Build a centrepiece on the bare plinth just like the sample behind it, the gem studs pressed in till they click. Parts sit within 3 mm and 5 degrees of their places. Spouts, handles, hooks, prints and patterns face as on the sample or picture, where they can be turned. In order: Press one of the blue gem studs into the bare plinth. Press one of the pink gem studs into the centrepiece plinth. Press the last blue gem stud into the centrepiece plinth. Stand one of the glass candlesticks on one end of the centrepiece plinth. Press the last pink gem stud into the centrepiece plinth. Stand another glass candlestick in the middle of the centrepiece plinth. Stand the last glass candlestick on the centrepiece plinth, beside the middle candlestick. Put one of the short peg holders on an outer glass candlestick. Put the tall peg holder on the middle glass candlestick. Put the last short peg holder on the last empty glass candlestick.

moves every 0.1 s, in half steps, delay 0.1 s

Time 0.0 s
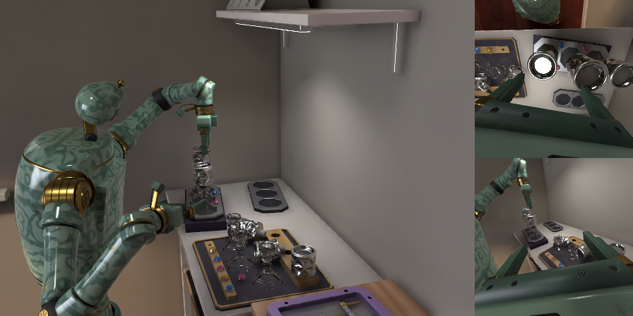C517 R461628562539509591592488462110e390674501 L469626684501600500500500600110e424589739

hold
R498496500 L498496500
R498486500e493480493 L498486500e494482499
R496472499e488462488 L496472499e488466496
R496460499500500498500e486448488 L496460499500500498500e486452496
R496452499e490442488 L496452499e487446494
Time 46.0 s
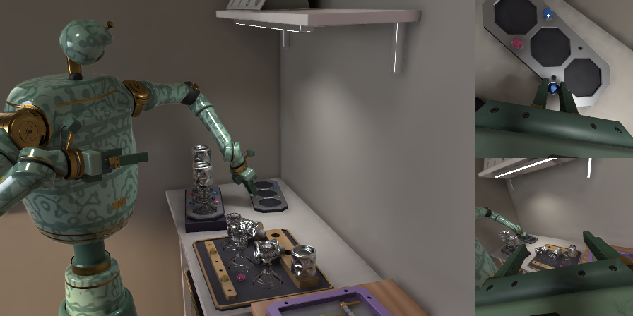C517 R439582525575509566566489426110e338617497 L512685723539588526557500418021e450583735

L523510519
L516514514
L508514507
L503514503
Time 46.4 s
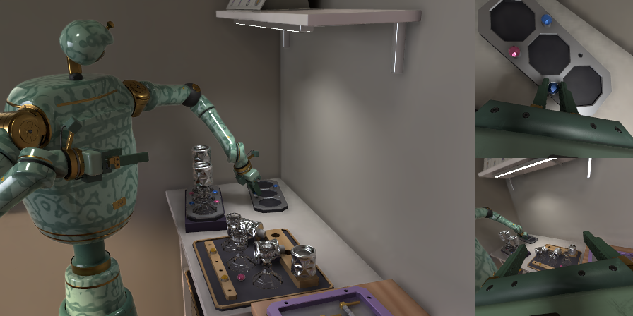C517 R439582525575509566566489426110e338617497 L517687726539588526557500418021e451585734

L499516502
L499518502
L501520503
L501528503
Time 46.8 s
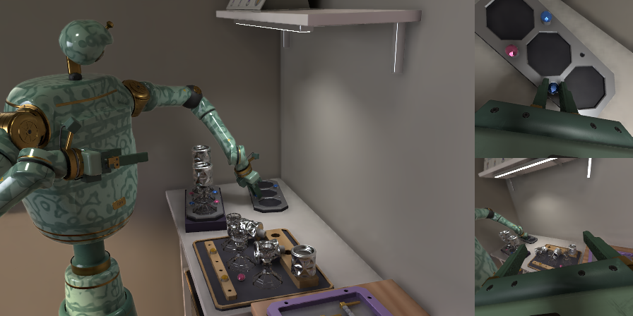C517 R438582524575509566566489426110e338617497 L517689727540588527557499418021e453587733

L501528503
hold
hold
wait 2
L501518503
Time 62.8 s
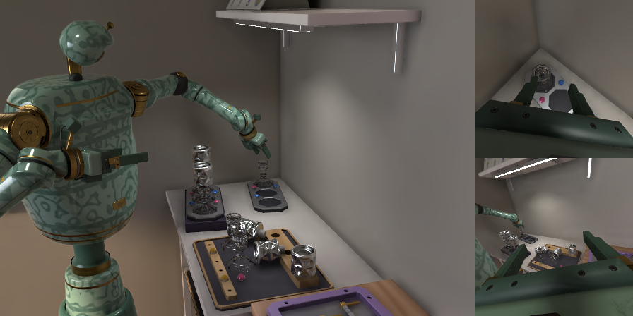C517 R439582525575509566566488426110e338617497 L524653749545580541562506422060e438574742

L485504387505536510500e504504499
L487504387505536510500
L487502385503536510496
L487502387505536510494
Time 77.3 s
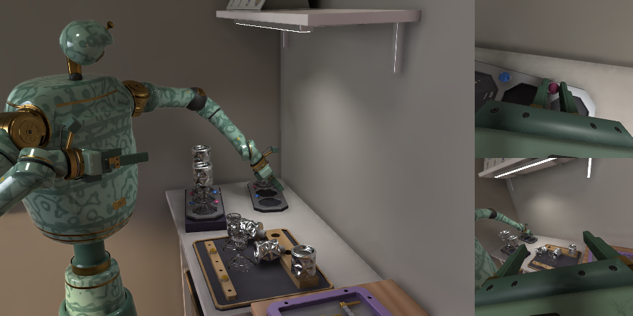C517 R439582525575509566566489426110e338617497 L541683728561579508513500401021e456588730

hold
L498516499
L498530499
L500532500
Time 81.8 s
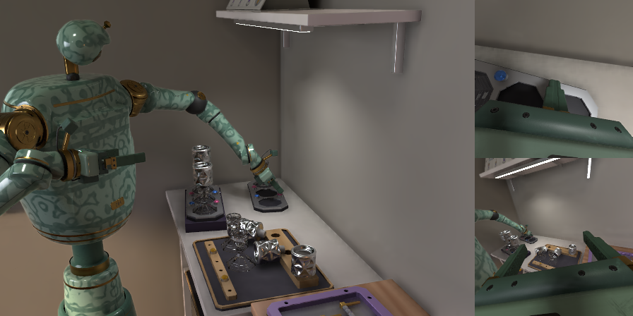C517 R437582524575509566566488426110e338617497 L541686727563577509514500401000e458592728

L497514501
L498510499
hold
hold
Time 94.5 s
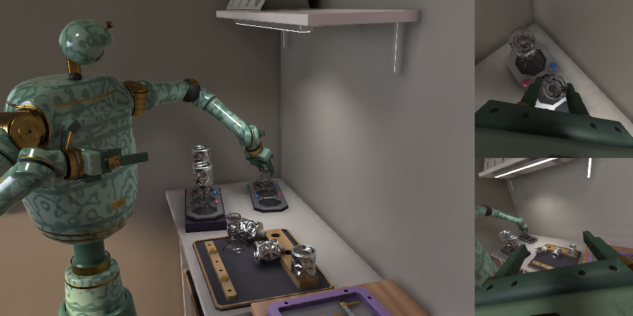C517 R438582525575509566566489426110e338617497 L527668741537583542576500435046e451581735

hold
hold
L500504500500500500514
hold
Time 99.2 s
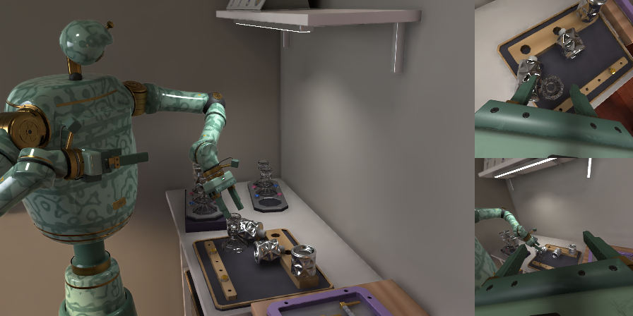C517 R439582525575509566566489426110e338617497 L495665625545585472446500416066e475591707

L498520499
hold
hold
hold
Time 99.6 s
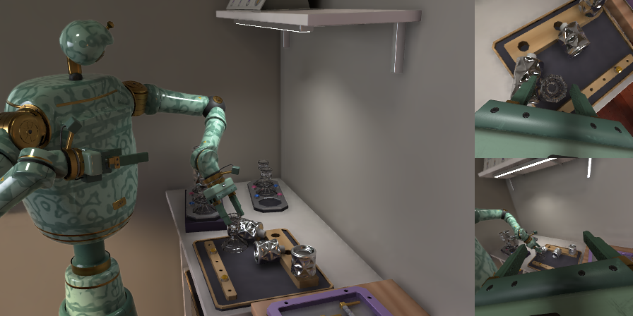C517 R439582525575509566566489426110e338617497 L494669625545585472446500416066e475593706

L500500500500500500460
L500500500500500500460
L499500502500500500460
L499500502500500500490
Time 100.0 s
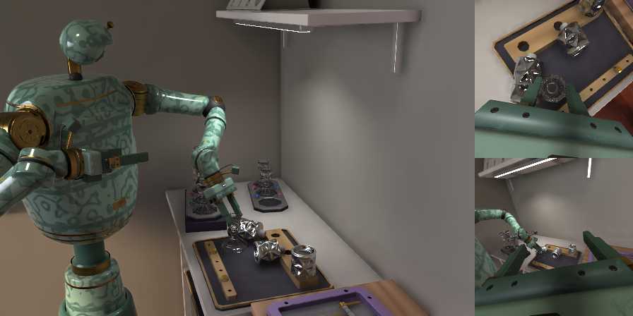C517 R439582525575509566566489426110e338617497 L495669625545585472446500416047e475593706

L499500502500500500490
L499500502500500500490
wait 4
L500498494
L499496485
L500494477
L502494477
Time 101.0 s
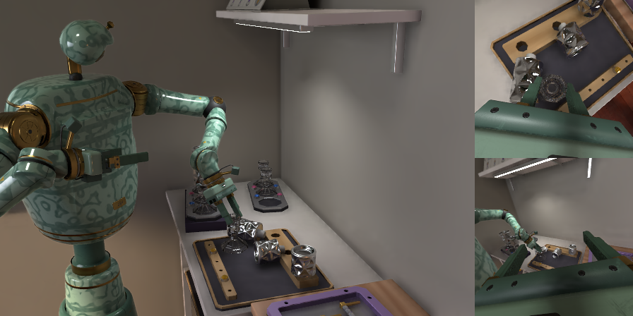C517 R439582525575509566566489426110e338617497 L494669623544585472446500416047e476593704

L500492477
L500492477
L499492474
L499490472
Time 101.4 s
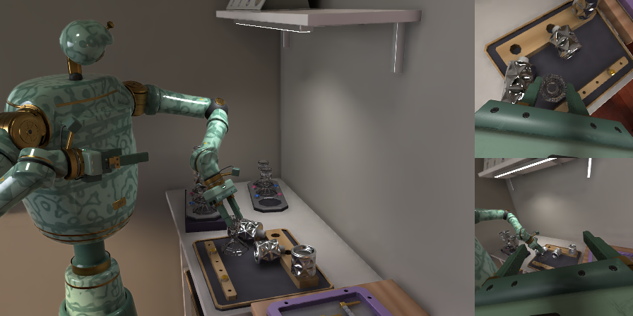C517 R439582525575509566566489426110e338617497 L495668618545585472446500416047e478594700

L500488470
L501488473
L498492482
L498494493498500499500
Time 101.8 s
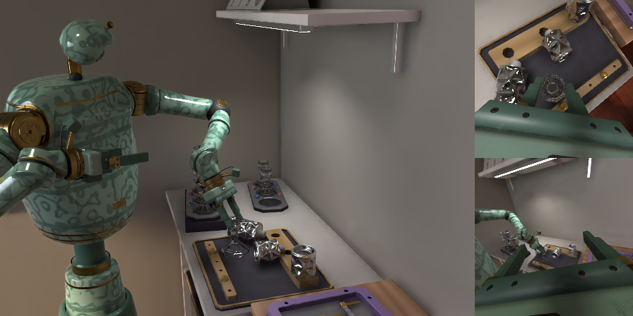C517 R439582525575509566566489426110e338617497 L495667612544585472446500416047e480594695

hold
hold
hold
hold
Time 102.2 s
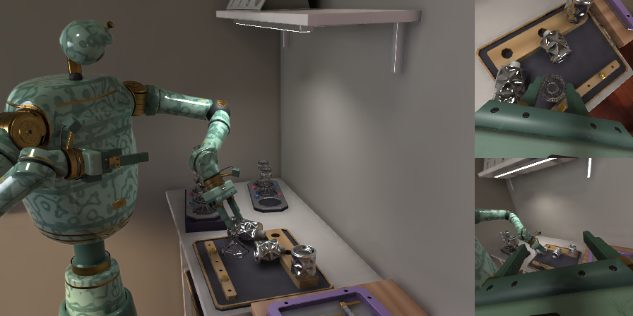C517 R439582525575509566566489426110e338617497 L495667612545585471446500416047e480594695

L497494501
L497478501
L500456500
L500428500
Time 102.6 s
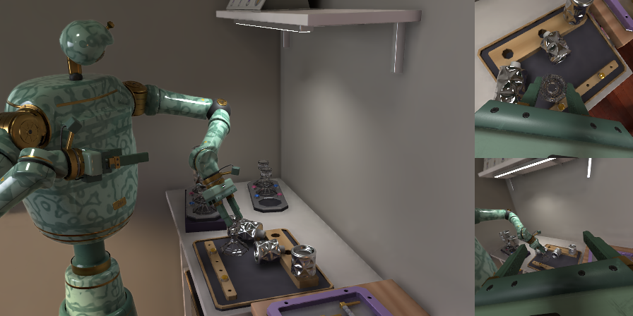C517 R439582525575509566566489426110e338617497 L495663612544585471446500416047e480592696

L500408500
L504394508e502438520
L505394521500496500500
L513406547501492498500
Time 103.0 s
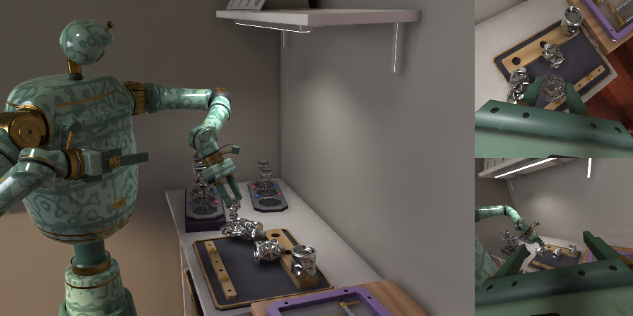C517 R439582525575509566566489426110e338617497 L495643614544585472447500415047e480581700

L520428571499486497500
L525460592498482499500
L527488605500480500500
L529508610500480500500
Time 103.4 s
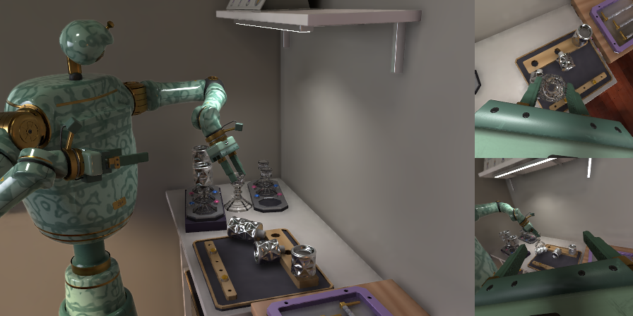C517 R439582525575509566566489426110e338617497 L499634628547585476455499411047e475576711

L528518607501480498500
L528520607501480498500
L526520607502480501500
L526520607500480500500
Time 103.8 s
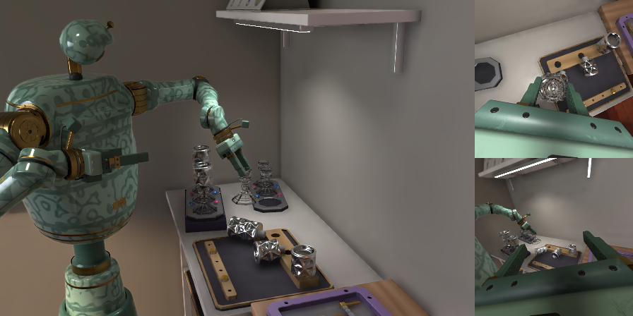C517 R439582525575509566566489426110e338617497 L506638654550585484470500405047e457577731

L526520607500480500500
L526520607500480500500
L526518607502480501500
L526520607503480499500
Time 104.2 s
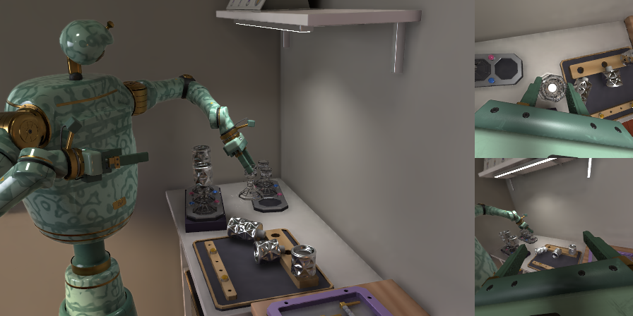C517 R439582525575509566566489426110e338617497 L512643676552585491484499401047e445577739

L526520607501480498500e455498520
L526520607500480500500e460502518
L526518607500480500500e467502514
L525522604501480498500e477500511
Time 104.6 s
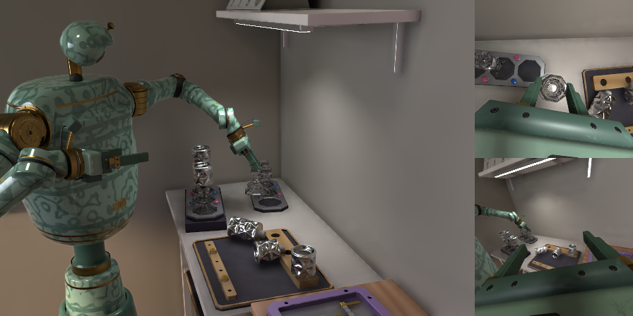C517 R439582525575509566566489426110e338617497 L518648698553585498498499400047e436577743

L524528595501482498500e490498505
L516538569502488501500e504500499
L508548539502494501500e517504495
L502544513e518506491
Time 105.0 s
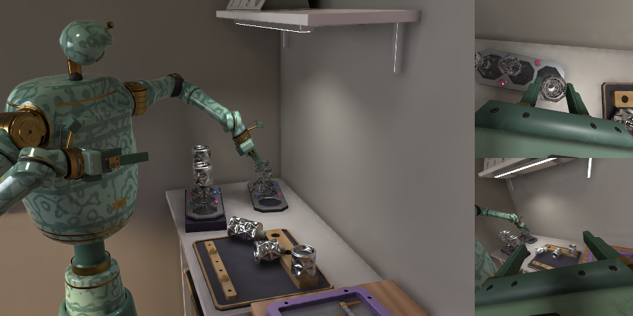C517 R439582525575509566566489426110e338617497 L521656713553585503507500400047e436576743

L497530503500498500500e513504492
L497512497e508502494
Le501500498
hold
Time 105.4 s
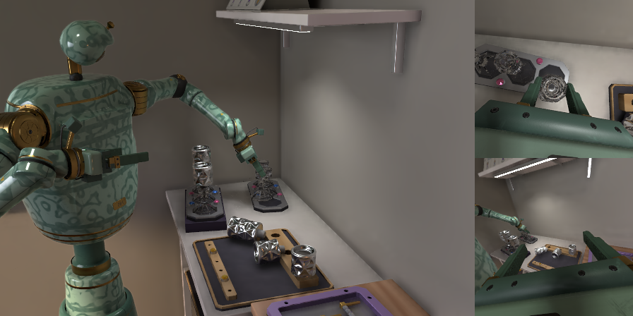C517 R439582525575509566566489426110e338617497 L521661713553585504508500400047e438577742

hold
hold
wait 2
L519498500
L539500503
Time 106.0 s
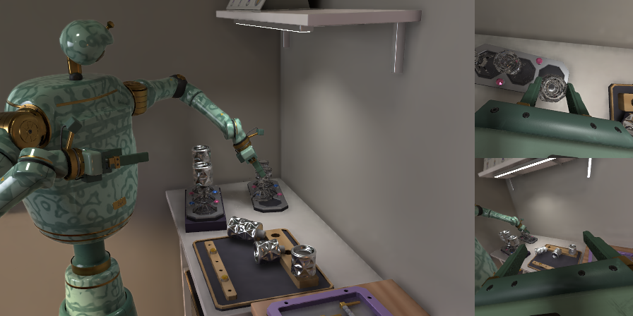C517 R439582525575509566566489426110e338617497 L522661713553585504508500400047e439577742

L544510503
L535520504
L516524502
L504522501
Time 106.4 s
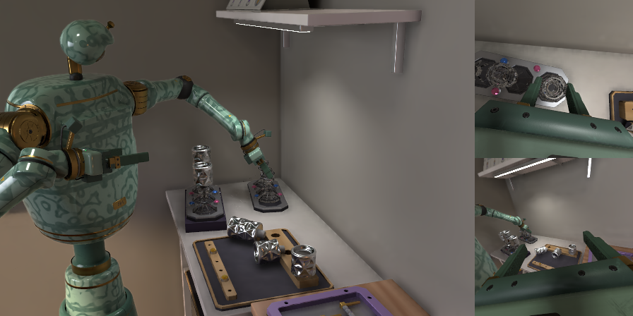C517 R439582525575509566566489426110e338617497 L529663714553585504508499400047e445578739

L498518499
L497516501
L498512499
hold
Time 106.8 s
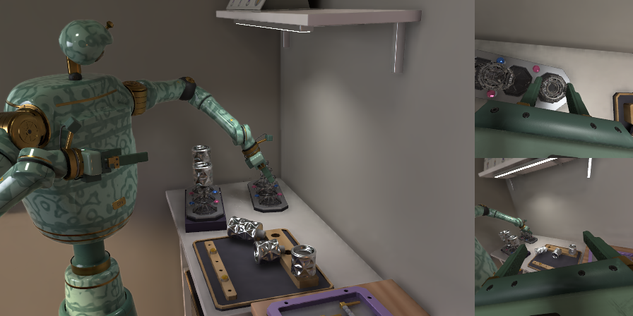C517 R438582525575509566566488426110e338617497 L530668714553585504508500400047e447579737

hold
L500504500501500503513
hold
L500504500
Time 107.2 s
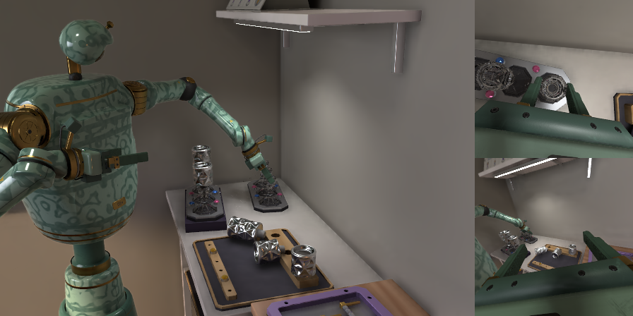C517 R438582525575509566566489426110e338617497 L530668714553585504508500400060e448579737

hold
hold
hold
hold
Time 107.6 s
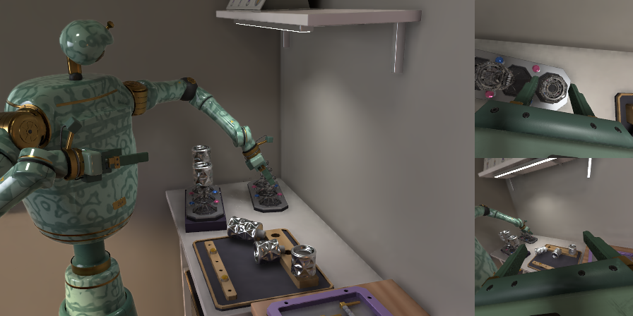C517 R439582525575509566566489426110e338617497 L530669714553585504508500400060e448579737

L500480500
L501458498
L500436487500502500500
L502430471498504499503
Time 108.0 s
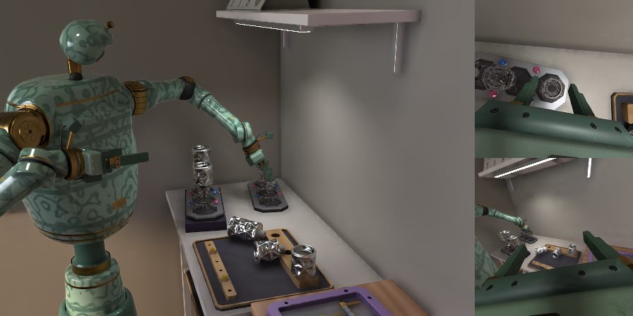C517 R439582525575509566566489426110e338617497 L530661713553585504507500400060e445578739

L507446437499510497500
L511474408499514497503
L513492390499516497500
L513500390501518498500
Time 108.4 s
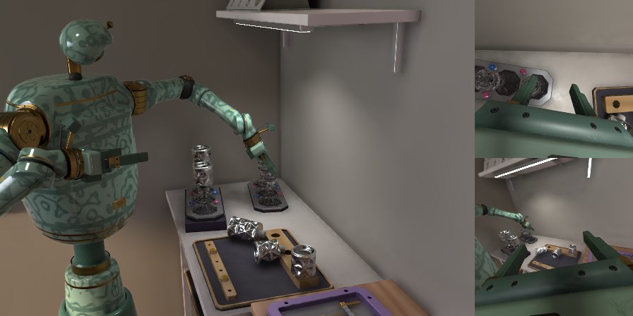C517 R438582525575509566566489426110e338617497 L532654699554584499500499400065e446578738

L512500388499518497500
L511500390499518497504e557500459
L510502389498516499500e560498451
L513500390499516497503e557504448
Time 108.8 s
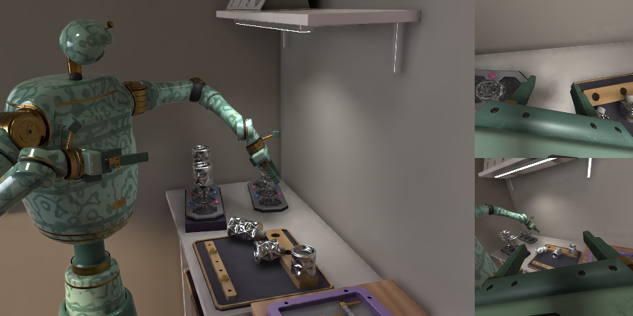C517 R439582525575509566566489426110e338617497 L535654673555583491486499401069e461579728

L510504389499518497500
L511502390499518497500
L511500391499516497500
L511500390499516497504
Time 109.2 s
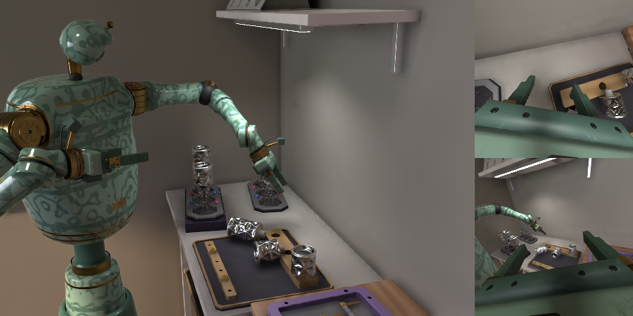C517 R439582525575509566566489426110e338617497 L537655650555582485474499403072e472581715

L510500389499518497500
L510500389499518497500
L509500391499518497500
L511500391499518497505e534502416
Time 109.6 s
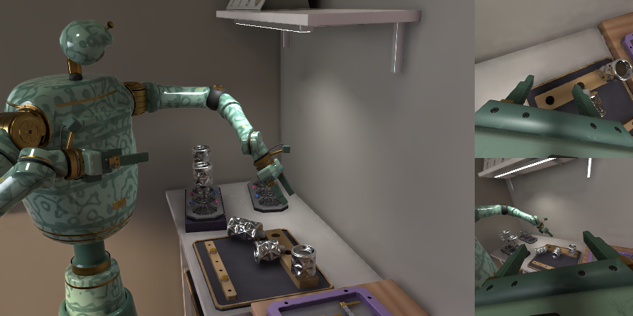C517 R439582525575509566566489426110e338617497 L539655627554581477462499407076e480583700

L511500390499516497500
L511498390499516497500
L509500391499518497500
L509500391499518497504
